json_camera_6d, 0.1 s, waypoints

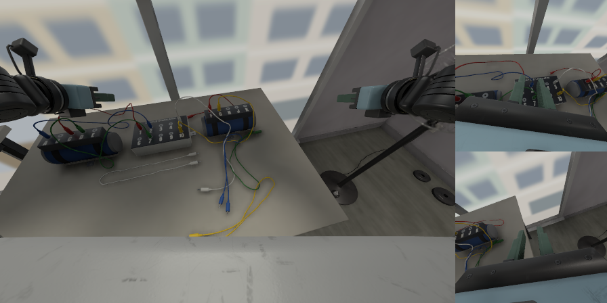R 344 -153 434, -7 -31 95, 100 -7 5, 25. L -350 -154 430, 8 -31 95, 100 7 -6, 25. Base. Head 0 54. Camera 1304, 0 -59 -81
{"right": {"position": [0.344, -0.153, 0.434], "rotation": [-0.054, -0.948, -0.314, 0.996, -0.072, 0.047], "gripper": 0.025}, "left": {"position": [-0.350, -0.154, 0.430], "rotation": [0.049, -0.946, -0.319, 0.996, 0.071, -0.057], "gripper": 0.025}, "base": [0.000, 0.000, 0.000], "head": [-0.001, 0.944]}

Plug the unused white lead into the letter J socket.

{"right": {"position": [0.341, -0.154, 0.434], "rotation": [-0.050, -0.946, -0.321, 0.997, -0.068, 0.047], "gripper": 0.025}, "left": {"position": [-0.351, -0.154, 0.431], "rotation": [0.052, -0.947, -0.318, 0.996, 0.074, -0.059], "gripper": 0.025}, "base": [0.001, -0.011, -0.013], "head": [-0.001, 0.935]}
